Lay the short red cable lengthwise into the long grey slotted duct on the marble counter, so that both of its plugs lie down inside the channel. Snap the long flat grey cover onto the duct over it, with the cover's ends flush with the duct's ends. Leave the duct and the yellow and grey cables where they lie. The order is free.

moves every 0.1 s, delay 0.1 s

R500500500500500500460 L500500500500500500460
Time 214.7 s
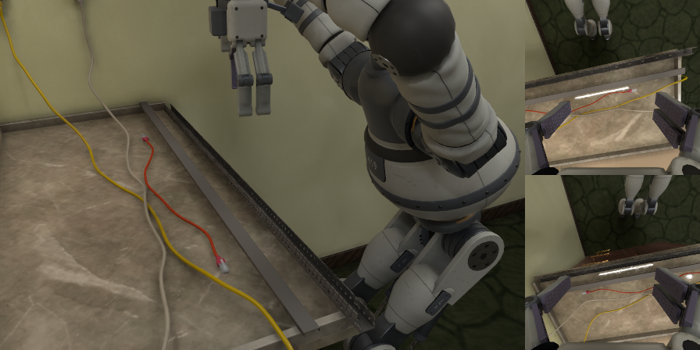C527 R484556512501600500521500402120e512528566 L496559426500600500522500402120e542527385

R499501501500501500460 L500501499500499500460
R497503502500502500460 L500502498500497500460
R492506503500505499500 L499505497501493500500
R488509505499509499460 L499508495502489499460
R484512507499512498460 L498511492502485499460
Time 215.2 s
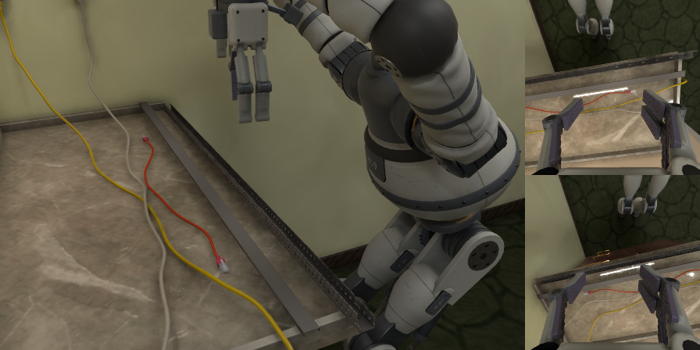C527 R482558513501600500517499401079e512528566 L496560425500600501528501404079e543527384

R481513508499514498460 L498513490502482499460
R479515509499515498460 L498514491502481499460
R479516510499515498460 L498514490503480498480
R479515510499515498482 L498514490503480499500e503508490
R479515509499515498500 L497514489502480499500
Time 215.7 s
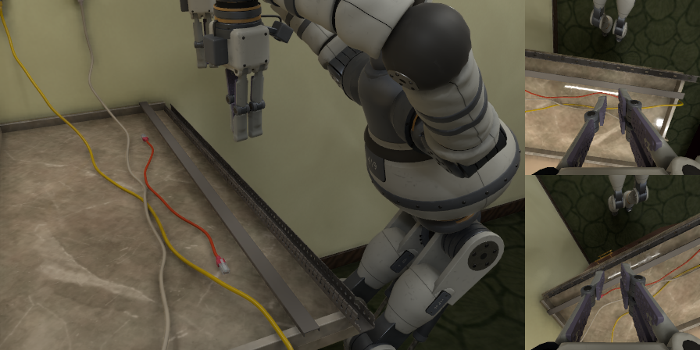C527 R472565517505600497492497400019e510532568 L495567421502600505557503418018e545530380

R478515509499515499500 L498514489502480499500
R478515509499515499500 L498514490502480499500
R479516509499515498500 L498514491502480499500
R479516509499516498500 L497514490503480499500
R479516509499516498500 L497514490503480499500e503511489
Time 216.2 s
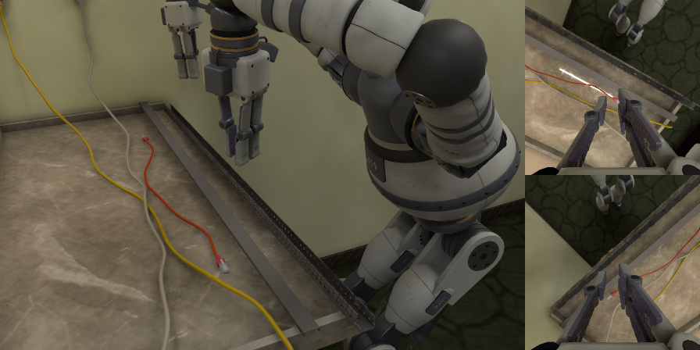C527 R462573522508599493466496406019e506535568 L493575416501600509582504443018e548533375

R479515509499515499500e492510498 L498514489503481499500e500516486
R479515509499515499500 L498514489502480499500e503514488
R478516509499515499500 L498515490502480498500e504510491
R478516509499516498500 L498515490502480498500
R479516509499515498500 L497514490503480499500
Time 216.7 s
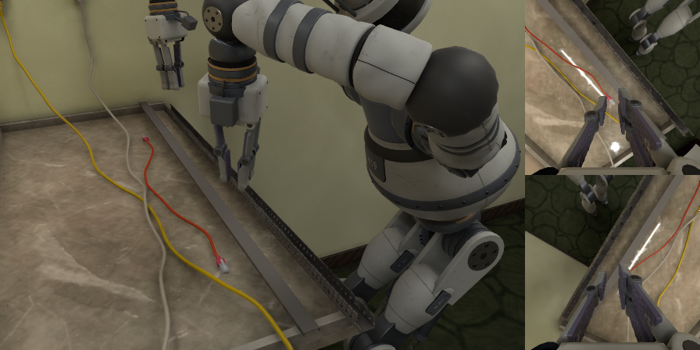C527 R451581527509599489441496419019e502540567 L492582410499599514597504475018e549539369

R479515509499515498500 L497514489503480499500e505513490
R479515509499515498500 L498514490502481499500e504515490
R478516509500515498500 L498514490502480499500e505512491
R478516509500516499500 L497514490502480499500e507507493
R478516509499515499500 L498515490502480499500e507507493
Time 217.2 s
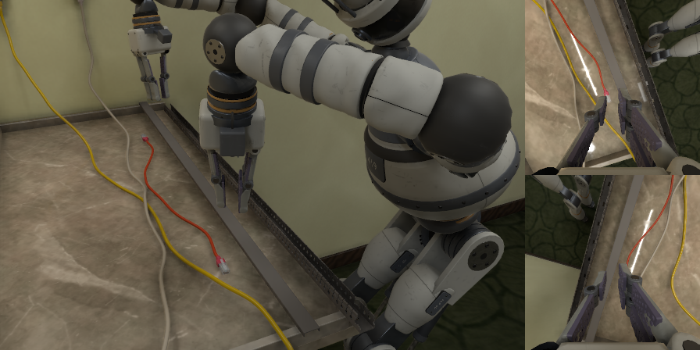C527 R440589531510598485422498437019e497544562 L491589405495598517599503510018e552544365

R479516509499514499500 L498516490502481499500
R480519507499513499500 L496518490502483499500
R483523504500511499500 L496521492502487499500
R486525502500507499500 L495524494501492499500
R490525500500504500500 L495525495501495500500
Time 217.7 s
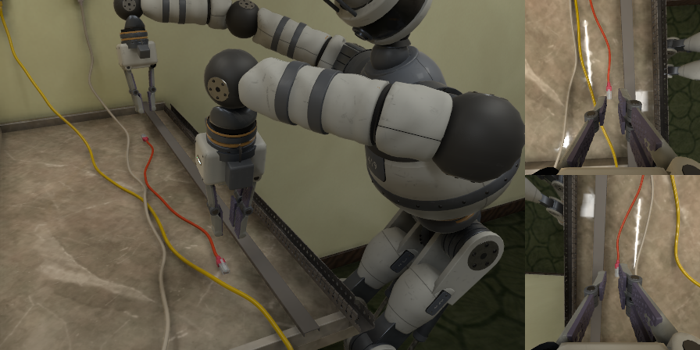C527 R431598535510598481410500456019e492550556 L489598401492598519593500537018e555548362

R493521499 L496521497
R496515499 L497514498
R498508499 L498508499
hold
hold
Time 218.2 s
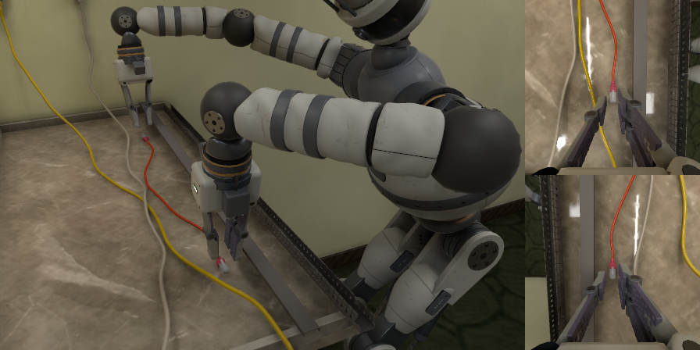C527 R428607534509598481409500458019e490555554 L487606399492598519592500540018e554551361

hold
hold
R499502500 L500502501
R499505501500499500500 L501506501
R499511501500498500500 L501511501
R499514501 L501514500
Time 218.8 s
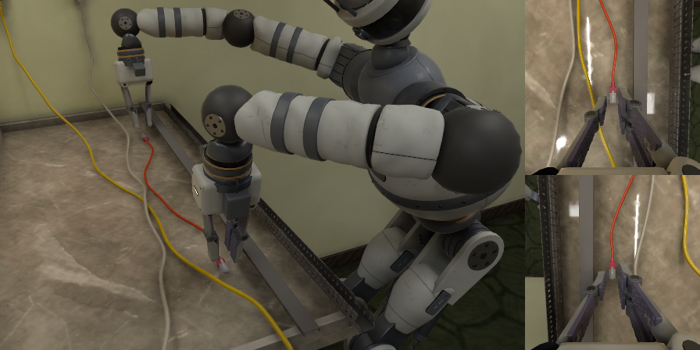C527 R428608535509598481409500458019e490555554 L488608400492598519592500540018e554551361

R500515501500499500500 L500514500
R500513501 L500513500e498509498
R500510500 L500509500e498506499
R500506500 L500506500e498503500
hold
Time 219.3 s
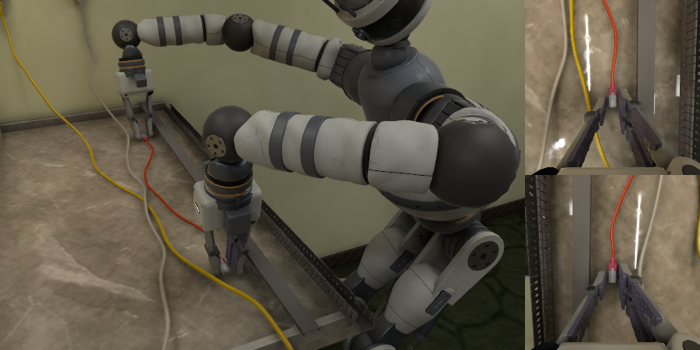C527 R428614535509598481410500456019e489558555 L488614400492598519592500540018e553554360

hold
L500502500
R500502501500500500481 L500502500500500500482
hold
hold
hold
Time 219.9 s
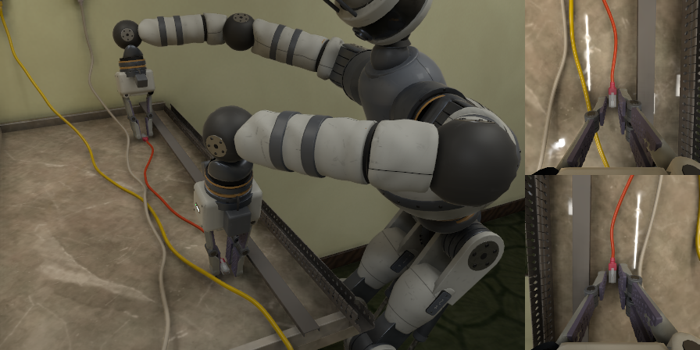C527 R428614535508598481410499456018e490558556 L488614400492598519592499540013e553554360

R500501500
R500501500
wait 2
R500498500 L499498500
R500495500 L499495500
R501489501501500500500 L501488500499500500500
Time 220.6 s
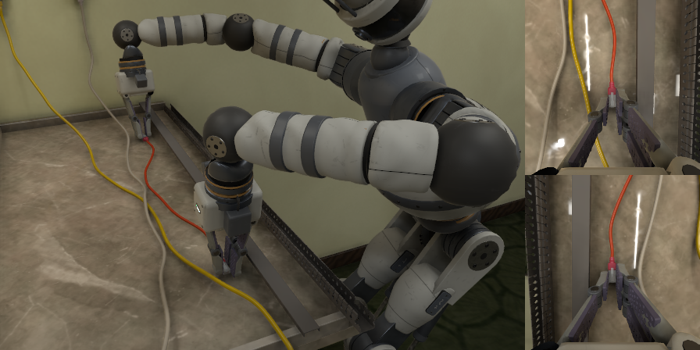C527 R428614535509598481410500456011e489558555 L488614400492598519592500540010e553554360

R502484502 L503482500498500499500
R505481504503501501500 L507477501497500498500
R507481505504501502500e508489513 L511475502495500498500
R514483509505501502500e513487522 L518477505494500497500
R521487512505501502500 L524482508493500496500
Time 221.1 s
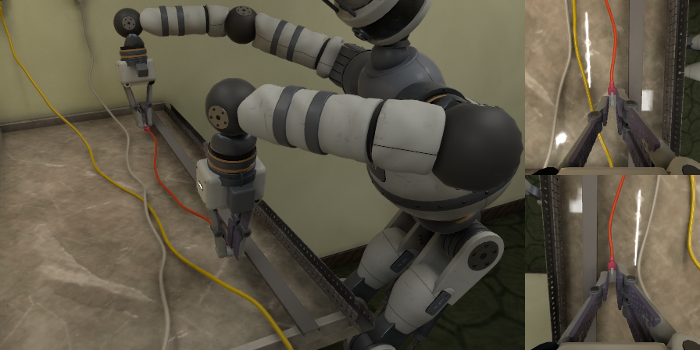C527 R429607536507599485410500457011e492553558 L490605400493599515592500540010e555549361

R529492516505501502500 L530488512493500496500e507492501
R534496518505501502500 L535494515493499496500e506498499
R535499518505501502500 L535498517494499496500e504502498
R533501516505500501500 L532501515494500496500e502500499
R527504513504500500500 L526504512495500497500
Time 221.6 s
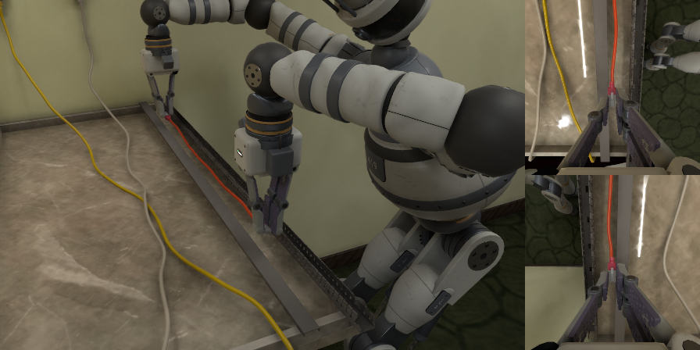C527 R443602544502600493409499459011e504548575 L505599406498600503591501541010e558546361

R519504510503500500500 L520504508497500498500
R511505506 L512505505
R504505504 L505505502499500498500
R501503502
hold
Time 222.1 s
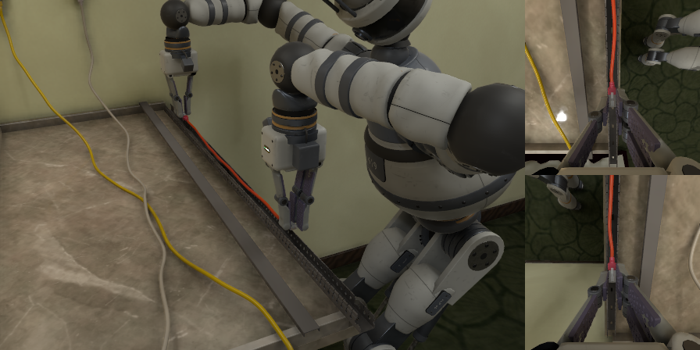C527 R452604547501600497409500459011e510549582 L514601410500600498591500541010e559546361

L501501499
hold
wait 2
R499501501 L500501499
R499503501 L500502499
R498505502 L500504499
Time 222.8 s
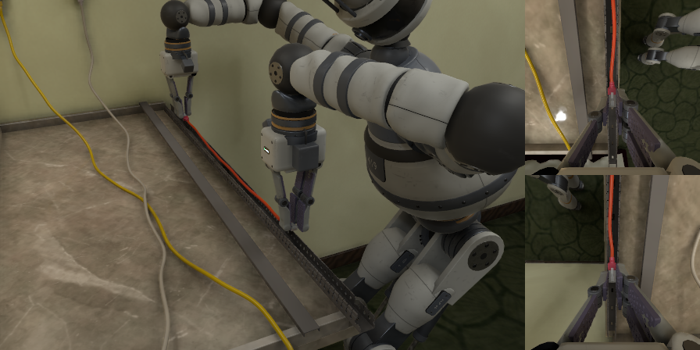C527 R452605547501600497409500459011e510549583 L514601410501600498591500541010e559546362

R498506502 L500506498
R499507502 L500508498
R499507501 L501508498
R499506501 L501506499
R499505502 L500504499
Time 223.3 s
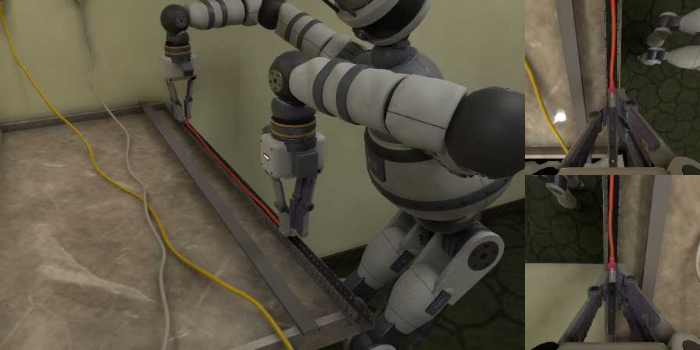C527 R452607547501600497409500459011e510550583 L514604410501600498591500541010e558547361

hold
hold
hold
R500500501 L500501499
R500500500 L500501500
R500500499 L500501501
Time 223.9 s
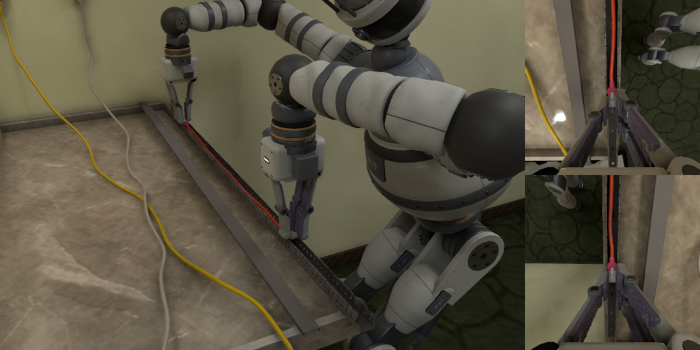C527 R452608547501600497409500459011e510550583 L514605410501600498591500541010e558547361

R500501499501501500510 L499500501500500500510
R500501500501501500508 L499500501500500500508
hold
hold
hold
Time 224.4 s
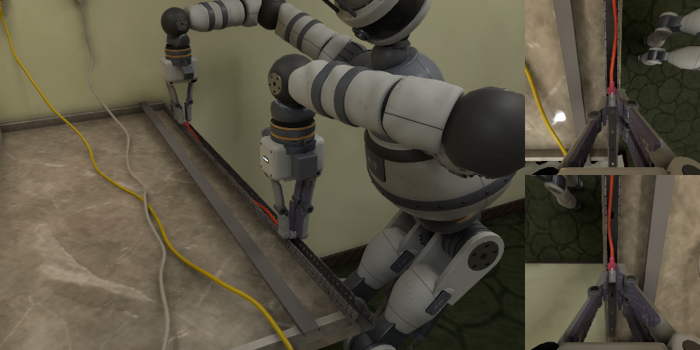C527 R452608547501600498409500460013e510550583 L513605411501600498591500541018e558547361

hold
hold
hold
hold
R500498500
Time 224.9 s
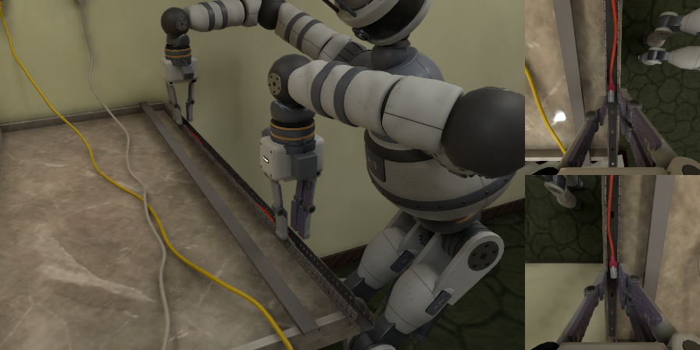C527 R452608547501600498409500460019e510550582 L513605410501600498591500541019e558547361

R499496500 L499499500
R497494499 L497497500
R494493499500500500521 L494496499500500500521
R487493499 L487496499501500500500
R480493499 L479496498
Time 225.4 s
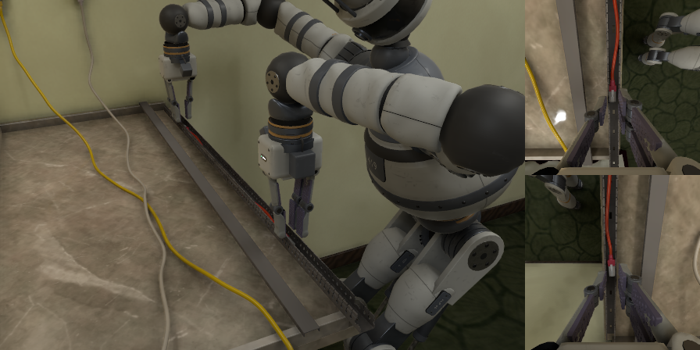C527 R451606547501600498409500460019e509549581 L512604410501600498591500541019e557546362

R473496498501500501500 L472498498501500501500
R470498498 L469501497501500501500e483501507
R473500498502500501500 L473503497e484503506
R479501499 L479505498
R487502499 L487505499
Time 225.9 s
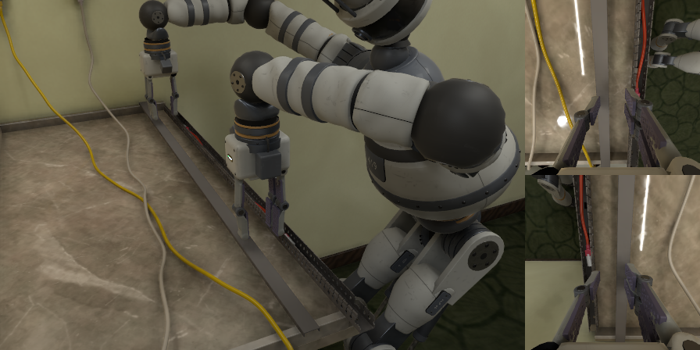C527 R439604546501600499409501459040e501548571 L500603409501600500591499541040e550546365

R493502500 L493504499
L498502500
hold
hold
hold
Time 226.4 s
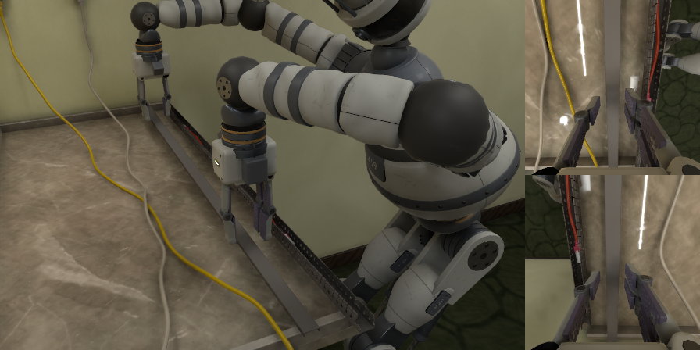C527 R435605546500600500409500459040e499548568 L496605409501600499591500541040e548546366

R500503500 L500502500
R500505500 L500505500
R500509500 L500509500
R500510500 L500511500
R500510500 L500509500
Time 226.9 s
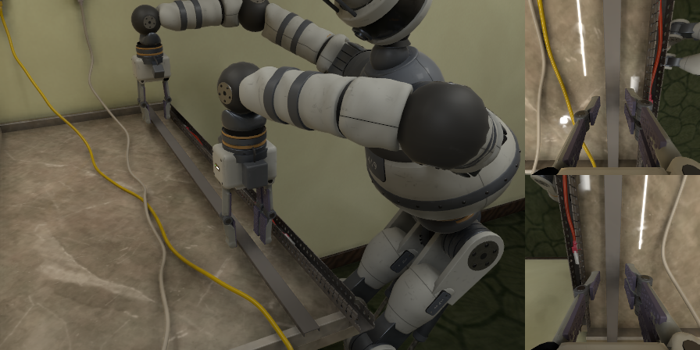C527 R435607546500600500409500459040e499549568 L496608409501600500591500541040e547546366

R500506500 L500506500
R500503500
hold
hold
R500500500500500500473 L500500500500500500473
hold
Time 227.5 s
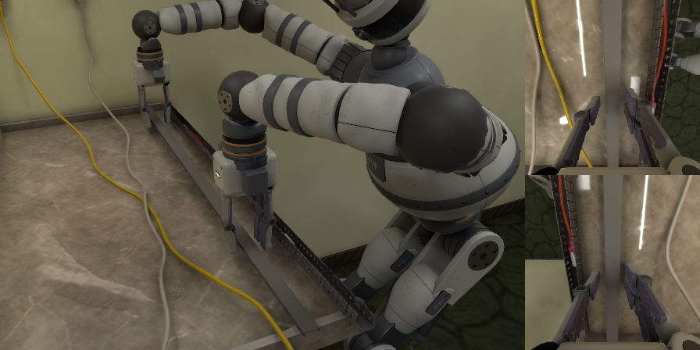C527 R435610546500600500409500459040e498550569 L496610409501600500591500541040e547547366

hold
hold
hold
hold
hold
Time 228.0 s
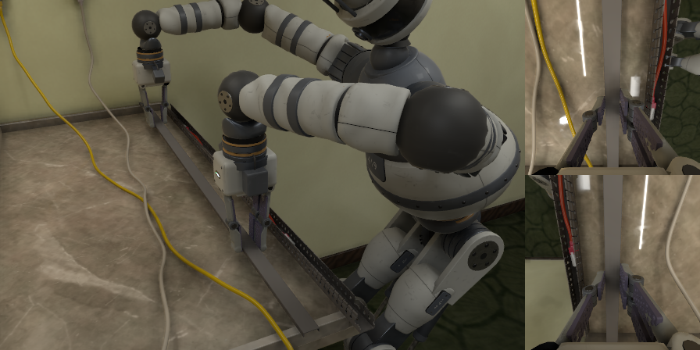C527 R435610546500600500409500459022e498550569 L496610409501600500591500541022e547547366

hold
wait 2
R500498500 L500497500
R501496500499500500500 L500494500
R502494500 L502488500
R505492500 L505485500499500500500
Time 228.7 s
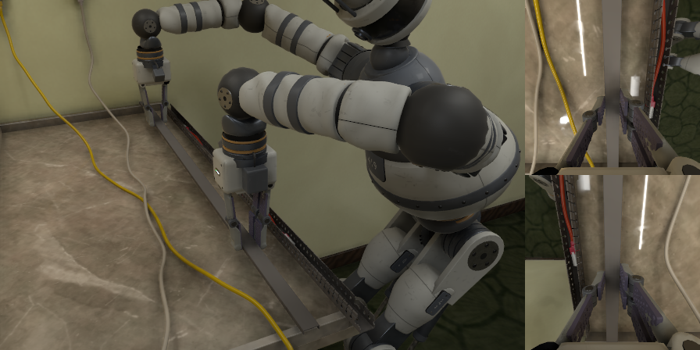C527 R435609546500600500409500460022e498550569 L496608409501600499591500541022e547547366

R511492501499500499500e507500510 L511485501
R518494502499500499500 L518488502
R526497502 L526492503500500500500e515500493
R530499502 L531496502e518504490
R529501502 L529500502
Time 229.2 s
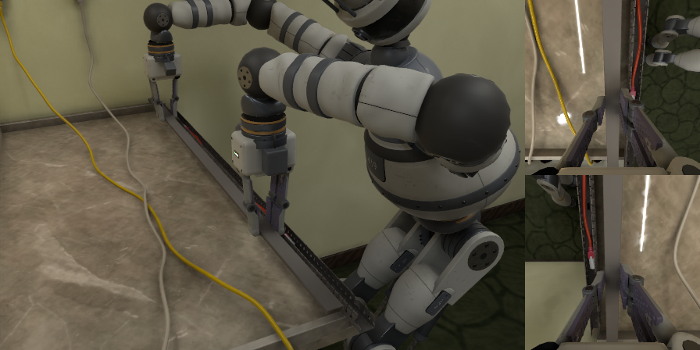C527 R443606547500600498409499460022e503549575 L505602410501600497591501541022e552544365

R524502502 L524502502501500499500
R516503502 L515503501
R508503501 L508503501
R503503500 L503503500
R501503500
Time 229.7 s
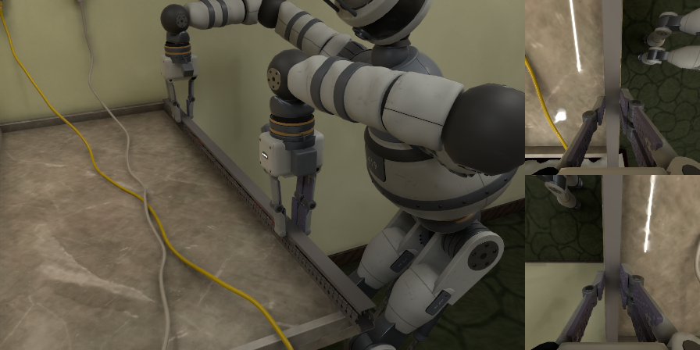C527 R452607547501600499409500460022e510549582 L513603410501600497591500541022e558546362

L500501500
hold
hold
R500501500 L500501500
R500502500 L500502500
R500504500 L500504500
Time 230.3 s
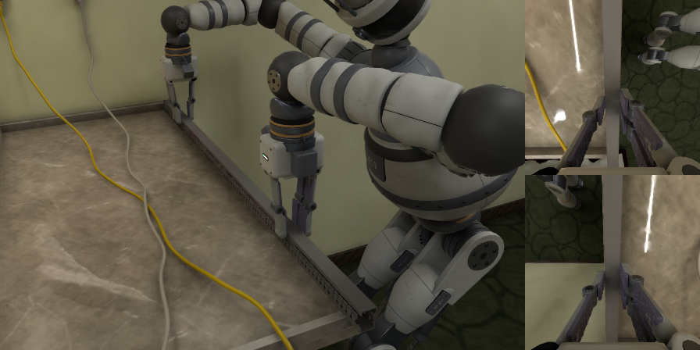C527 R452608547501600499409500460022e510549582 L513604410502600497591500541022e558546362

R500505500 L500505500501500501500
R500505500 L500505500
R500504500 L500504500
hold
hold
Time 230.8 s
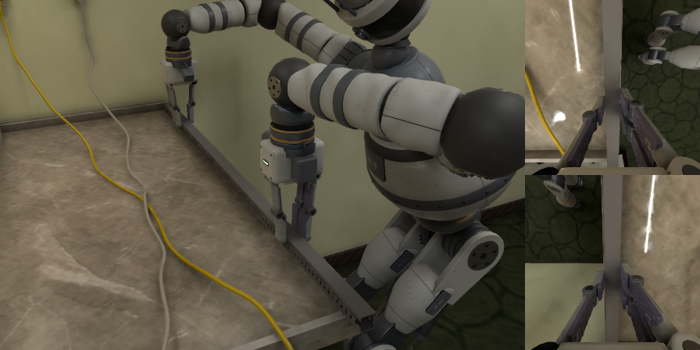C527 R452610547501600499409500459022e509550582 L513606410501600497591500541022e557547361

hold
R500501500 L500501500
R500502500 L500503500
R501504500 L500505500
R501506500 L500506500
R500507500 L500508500
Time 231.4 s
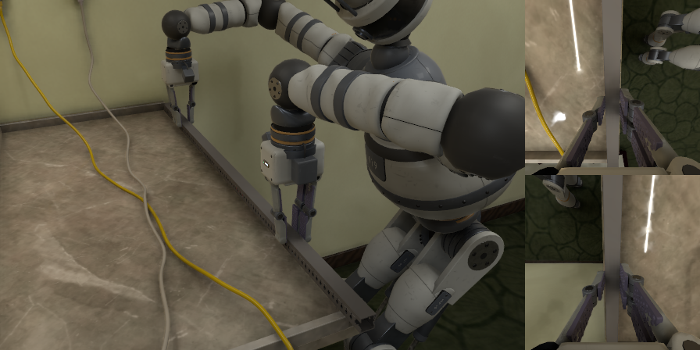C527 R452610547500600499409500459022e509550583 L513607410501600497591500541022e557547361

R500508500 L500508500502500500500
L500508500
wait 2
R500506500 L500506500
R500504500 L500503500
R500501500 L500500500
R500498500 L500498500
R500497500 L500497500
